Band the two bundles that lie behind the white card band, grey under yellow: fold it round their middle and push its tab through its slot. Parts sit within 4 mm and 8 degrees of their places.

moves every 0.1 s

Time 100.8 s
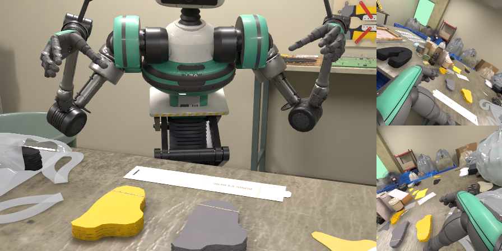C517 R437528464559552438434488426096t515488623i521606624m504606625r487607622l472604602e400581546 L572521496416538461463513592096t515512623i521394624m504394625r487393622l472396602e596586570

hold
B501503497
B504512489
L501500500 B508524478
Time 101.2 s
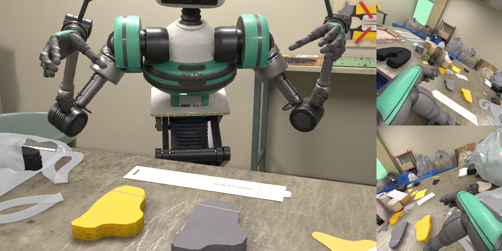C517 R436528465558551437432488427096t515488623i521606624m504606625r487607622l472604602e401581547 L572521495416539462465513593096t515512623i521394624m504394625r487393622l472396602e598586568

B512537467
B516547458
B520555451
B522559445
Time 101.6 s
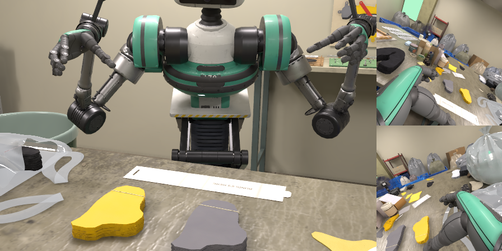C517 R441528467550552430424488436096t515488623i521606624m504606625r487607622l472604602e414581553 L579521480412538473476513596096t515512623i521394624m504394625r487393622l472396602e612586551

B523562442
B523562442
B522560445
B520555449
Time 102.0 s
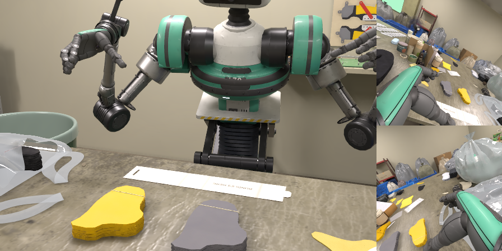C517 R445528470538552423415487450096t515488623i521606624m504606625r487607622l472604602e433581559 L584521459408538488493512599096t515512623i521394624m504394625r487393622l472396602e627586525

B518549455
B514540464
B510528474
B505516485
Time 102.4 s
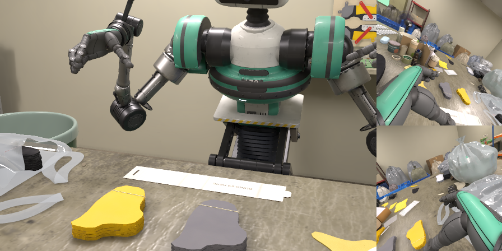C517 R448528470530552420410487458096t515488623i521606624m504606625r487607622l472604602e446581561 L585521446408538497502512599096t515512623i521394624m504394625r487393622l472396602e636586505

hold
hold
hold
hold
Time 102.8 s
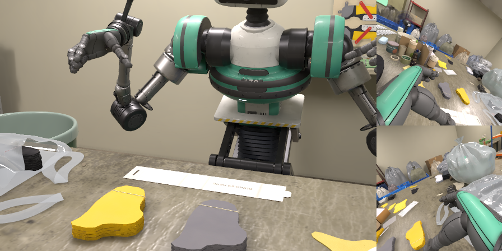C517 R447528471530552420410488459096t515488623i521606624m504606625r487607622l472604602e447581561 L584521447408538497503513599096t515512623i521394624m504394625r487393622l472396602e636586504

hold
hold
R500499501
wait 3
Rm500499500
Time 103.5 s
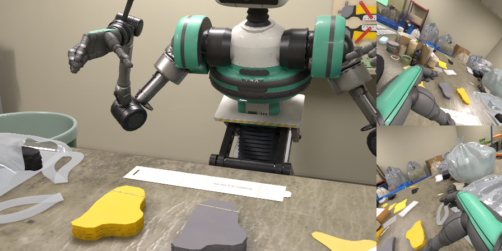C517 R448528471530552420410488459096t515488623i521606624m504606625r487607622l472604602e447581561 L584521447408538497502512599096t515512623i521394624m504394625r487393622l472396602e636586504

Ri498500500m500488501r500494501l500499500
Ri496500500m500457488r500467498l502482507
Ri495500500m502442464r502439474l505451500
Rm502457455r502446453l507438474
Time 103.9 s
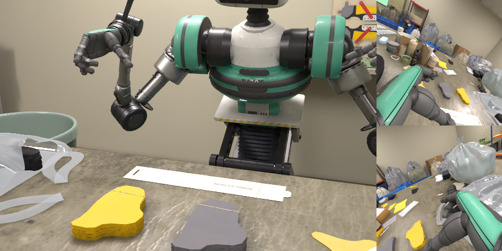C517 R448528471530552420410488459081t515488623i517606624m504562612r486569617l473581609e447581561 L584521447408538497502512599096t515512623i521394624m504394625r487393622l472396602e636586504

Ri498500500m502481466r504471452l505458454
Rr502493474
Rm500498493r500499492l501500481
Rm500500496r500500495l501501493
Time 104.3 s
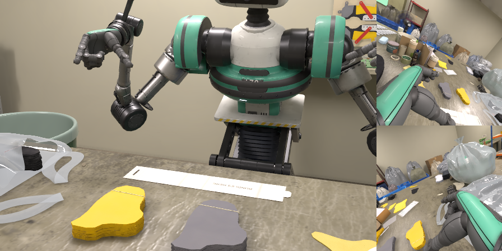C517 R448528471530552420410488459071t515488623i515605624m506543576r490540570l479539562e447581561 L584521447408538497502512599096t515512623i521394624m504394625r487393622l472396602e636586504

R501501499500499500500t500505501i500495501 L494500496498502499500
R503504497502497501500t500510501i500490501l500500498 L483500487492507496500
R504507496503495502500t500512501i500488501 L473500480488511494500
R504508495503494503500t500511500i500493500 L468501478486512493500
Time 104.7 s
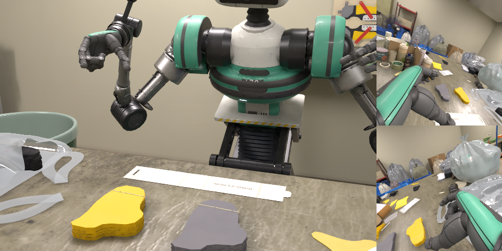C517 R449529470532554422412487455057t515497624i515595625m506543575r490540567l479539559e447581561 L578521442410543502512521597096t515512623i521394624m504394625r487393622l472396602e636584500

R504508495503494502500t500505500i500494500 L466501480486511493500
R505507495503494502500t500504500i500495500m500500499 L465501481486511492500
R505507496502494502500i500498500 L465502482486511492500
R504508495502494502500 L464504483485510492500
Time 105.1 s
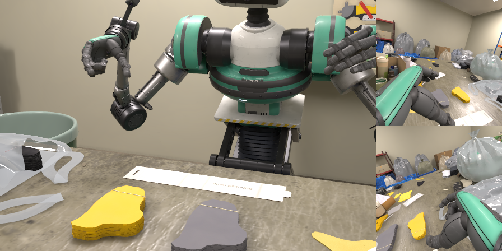C517 R451533468537558428417486446047t515504624i516589625m506544574r490540567l479539559e447581562 L563523433417555507533539586096t515512623i521394624m504394625r487393622l472396602e635579491

R504509496503494502500 L463505485485509491500
R505508496503494502500 L463505486485509491500
R505508496503494501500 L464505487485509491500
R504508496502494501500 L464507488485508490500
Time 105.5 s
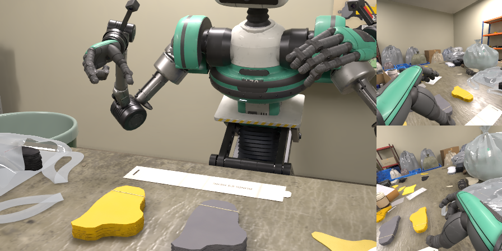C517 R453537466542562434422487438047t515504624i516589625m506544574r490540567l479539559e447581562 L548526427426567505550550571096t515512623i521394624m504394625r487393622l472396602e630574483

R504508497502494502500 L465507490485508490500
R504509497503494502500 L466508491485508490500
R504510497503494501500 L467509491485508490500
R504510497502494501500 L468510491485507490500
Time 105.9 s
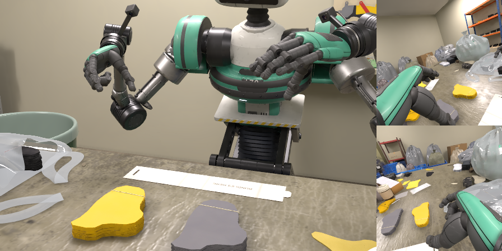C517 R455541465546565440428488431047t515504624i516589625m506544574r490540567l479539559e447581563 L534530423437578498565554553096t515512623i521394624m504394625r487393622l472396602e623569475

R505510497502494501500 L470510492485507490500
R505509497502494501500 L472511492485507489500
R504509498502494501500 L473511492485506489500
R503510498502494501500 L475512492485506489500
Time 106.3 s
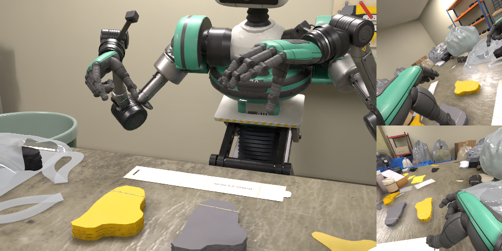C517 R457546464550568447435489425047t515504624i516589625m506544574r490540567l479539559e447581563 L523535419450585486578552535096t515512623i521394624m504394625r487393622l472396602e616565470

R503511498503494500500 L477512492485506489500
R504510498502493500500 L479512492485506489500
R504510498502493500500 L480512492485506489500
R503511499502494500500 L482512491485506489500
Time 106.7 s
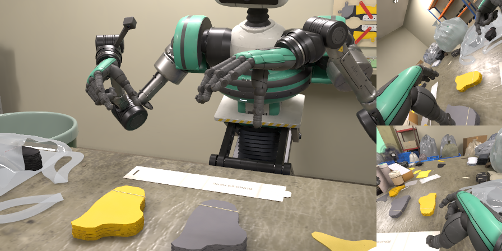C517 R459550463555569454443492419047t515504624i516589625m506544574r490540567l479539559e447581564 L515541415462588471588543517096t515512623i521394624m504394625r487393622l472396602e610561467

R503511499502494500500 L484512490486506489500
R502512499502493500500 L486513490486506489500
R502512499502493499500 L488512489485506488500
R502513500502494499500 L489512488485505488500
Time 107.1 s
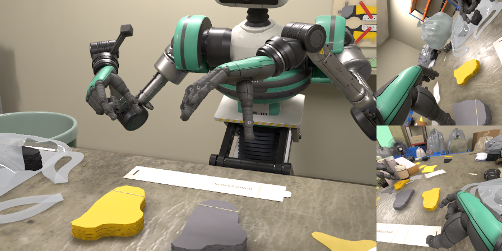C517 R460556463560570462451495413047t515504624i516589625m506544574r490540567l479539559e448582565 L510546409474586456596529502096t515512623i521394624m504394625r487393622l472396602e605557465

R501513500501494499500 L491511487486505488500
R500513500501494499500 L492511488486505488500
R499514500501494498500 L494512487487505489500
R498515500501494498500 L496515487488504490500
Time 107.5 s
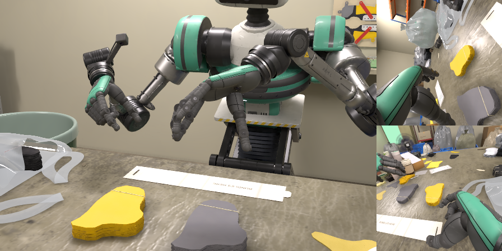C517 R460562463564569468458497409047t515504624i516589625m506544574r490540567l479539559e449583566 L507551403485579441599512491096t515512623i521394624m504394625r487393622l472396602e602554463

R496516500501494497500 L497518487490504492500
R494516500501495497500 L497522488492503494500
R492517501500496497500 L497527489495502496500
R491517501500496497500 L497531490
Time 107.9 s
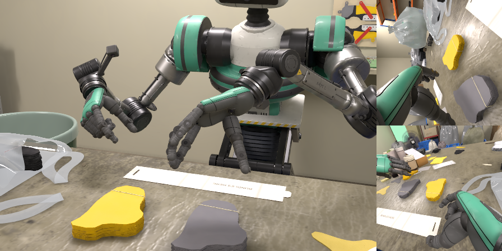C517 R458568464570567473465499406047t515504624i516589625m506544574r490540567l479539559e450584567 L506561397489574434599503486096t515512623i521394624m504394625r487393622l472396602e600555464

R492514501 L498528492
R495506500500499499500 L500515496
R499501500
hold
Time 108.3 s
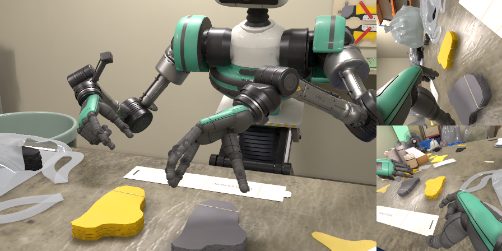C517 R456571464571565475466500406047t515504624i516589625m506544574r490540567l479539559e451585568 L506567396489574434599503486096t515512623i521394624m504394625r487393622l472396602e600558465

hold
L500500500
L500501499
L502509495500499500500
L504519491
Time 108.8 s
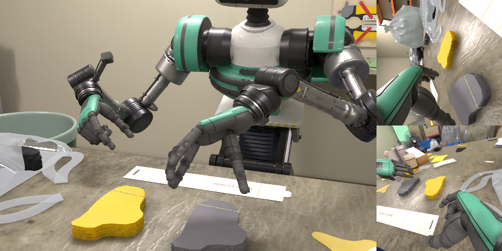C517 R456571464571566474466500406047t515504624i516589625m506544574r490540567l479539559e451585568 L506568395489574434599503487096t515512623i521394624m504394625r487393622l472396602e600558465

L505524489500499500500
L504522491500499500500
L503520494
L501518497
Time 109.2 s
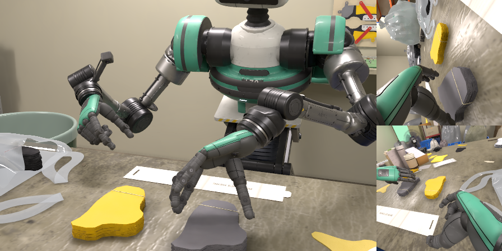C517 R456571464571566475466500406047t515504624i516589625m506544574r490540567l479539559e451585568 L508577391490574434599503488096t515512623i521394624m504394625r487393622l472396602e600561467

L500517498
L500516499
L500510499
hold
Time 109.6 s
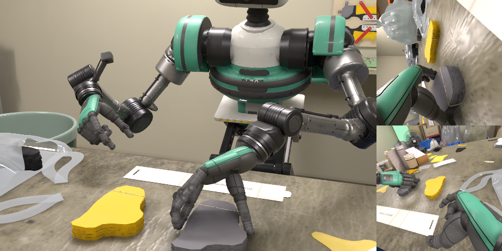C517 R456571464571566475466500406047t515504624i516589625m506544574r490540567l479539559e451585568 L508584390490574434599503488096t515512623i521394624m504394625r487393622l472396602e600563468

hold
hold
Li500505501m500505500r500505500l500503502
hold
Li500505501m500505500r500505500l500503502
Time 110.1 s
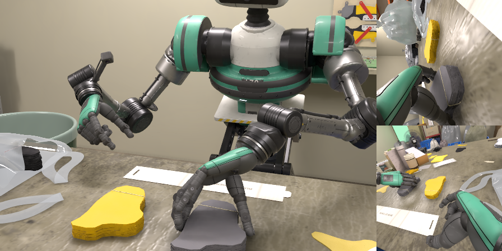C517 R456571464571566475466500406047t515504624i516589625m506544574r490540567l479539559e451585568 L508584390490574434599502488096t515512623i521399625m504398625r488398622l472398604e600563468

Li500506500m500505500r500505500l500504502
Lm500501500r500505500
Li500504500m500499500r500505500l500503501
Lt500494502i500499500m500501500r500504500l500503502
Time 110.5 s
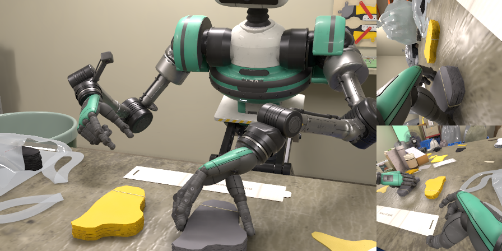C517 R456571464571566475466500406047t515504624i516589625m506544574r490540567l479539559e451585568 L508584390490574434599503488096t515513623i521403625m504399625r488403622l472402606e600563468

Lt500492502i500500501m500502500
Li500501501
Lt500494502i500506501m500505501r500503500l501503501
Lm500506500
Li500506500
Li500504500m500504500
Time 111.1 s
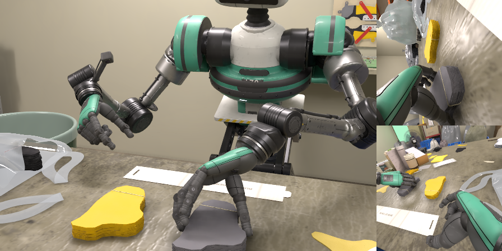C517 R456571464571566474466500406047t515504624i516589625m506544574r490540567l479539559e451585568 L508584390490574434599503488092t515510624i521404626m504401625r488408622l473407607e600563468

L502496505
L504488516
L507483527
L509484537
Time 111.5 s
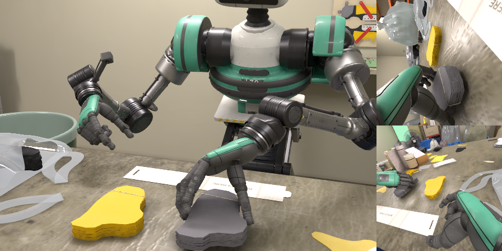C517 R456571464571566475466500406047t515504624i516589625m506544574r490540567l479539559e451585568 L509580396490574434599503488091t515509624i521405625m504401625r488408622l473407607e604564468

L511489542
L512494547
L513497549
L513498549
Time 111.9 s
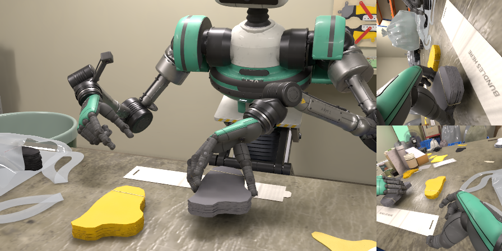C517 R456571464571565475466500406047t515504624i516589625m506544574r490540567l479539559e451585568 L514577415490574434599503488090t515509624i521405625m504402625r488408622l473407607e615569472

L512499546
L510502541
L508506535i499504500m500503500r500501500l500501501
L507509527
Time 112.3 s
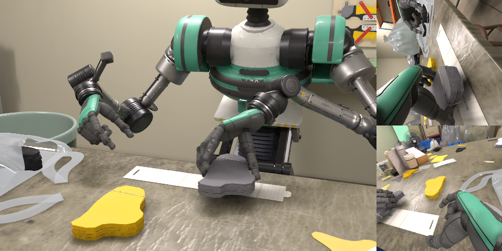C517 R456571464571565475466500406047t515504624i516589625m506544574r490540567l479539559e451585568 L518578432490574434599503488090t515508624i521405625m504402625r488408622l473407608e622572477

L505509518
L502505509
hold
hold
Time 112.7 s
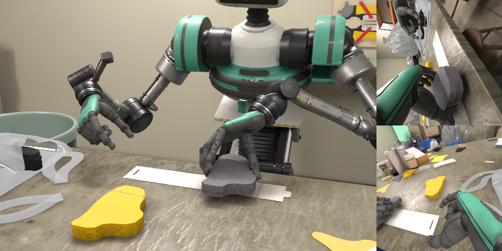C517 R456571464571566475466500406047t515504624i516589625m506544574r490540567l479539559e451585568 L519581437490574434599502488089t515508624i521406625m504403625r488409622l473408608e624573479

L499502499
L498504499
L498505500500501500500t499495501i500504501m500503500r500501500
L499504500
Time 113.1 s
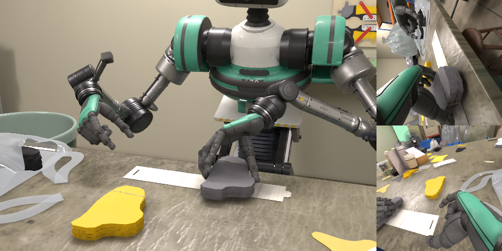C517 R456571464571566475466500406047t515504624i516589625m506544574r490540567l479539559e451585568 L519582437490574434599502488088t515508624i521406625m504403625r488409622l473408608e624574479

L500505500
L500506500
hold
L501501500
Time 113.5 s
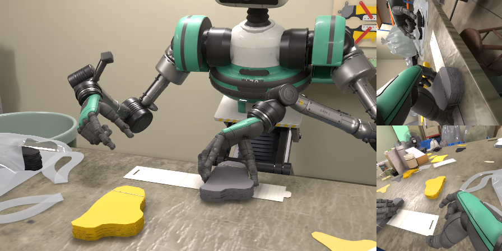C517 R456571464571566474466500406047t515504624i516589625m506544574r490540567l479539559e451585568 L518584437490574434599502487087t514507624i521407626m504403625r488410622l473408608e624574480

hold
Lt502496501m500503500
L500501500t502497501i500502500m500502500
Lt500499500i500501500m500501500
L499500500t500501500i500499500m500499500r500499500
L498500500t500501500i500498500m500498500r500498500l500499499
Lt500502500i500498500m500498500r500497500l500498499
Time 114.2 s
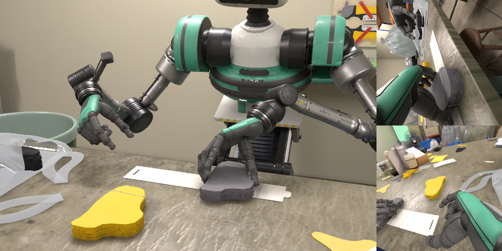C517 R456571464571566474466500406047t515504624i516589625m506544574r490540567l479539559e451585568 L518584437490574434599502487089t513509624i521406626m504403625r488409622l473408608e624574480

L499499500t501501500i500497500m500497500r500497500l500496499
Lt501502499i500493500m500493500r500493500l500494497
L500498500t503502500i500491499m500493500r500491500l500491496
L501496500r500488500l499491495
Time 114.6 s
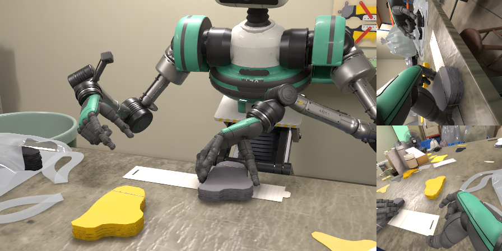C517 R456571464571566475466500406047t515504624i516589625m506544574r490540567l479539559e451585568 L518584437490574434599502487096t514511623i521398625m504395625r488401622l473403606e624574480

L501491500i500497499r500493500l499493497
L501486500r500496500l499495498
L500480500
L498475499
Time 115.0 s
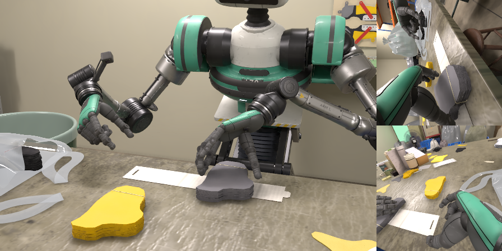C517 R456571464571566474466500406047t515504624i516589625m506544574r490540567l479539559e451585568 L518579436490574434599502487096t515512623i521395624m504394625r488394622l472396603e623573478

L491474496
L482477491
L470482486
L460486482
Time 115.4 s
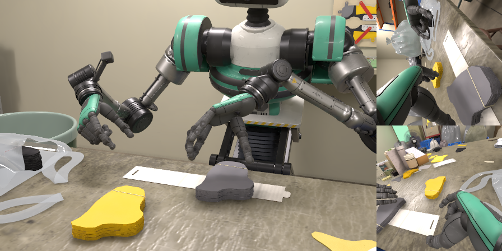C517 R456571464571566474466500406047t515504624i516589625m506544574r490540567l479539559e451585568 L511570433490574434599502487096t515512623i521395624m504394625r488393622l472397603e613569473

L454488479
L452489478
L451489478
L451489478
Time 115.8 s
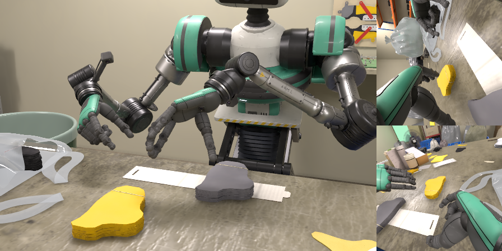C517 R456571464571566475466500406047t515504624i516589625m506544574r490540567l479539559e451585568 L492565424490575434599502488096t515512623i521395624m504394625r488393622l472397603e593563468

L451489478
L453491478
L458496479
L466503481499501500500e469476504
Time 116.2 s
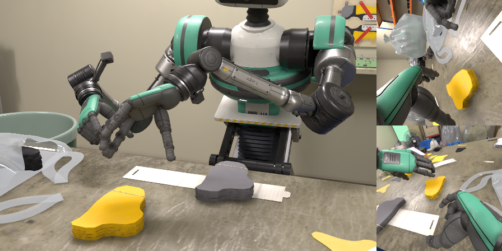C517 R456571464571566474466500406047t515504624i516589625m506544574r490540567l479539559e451585568 L473562415490575435599502488096t515512623i521395624m504394625r488393622l472397603e574553469

L477514483e483480501
L488521486e494487498
L496518491500500501500e500496498
hold
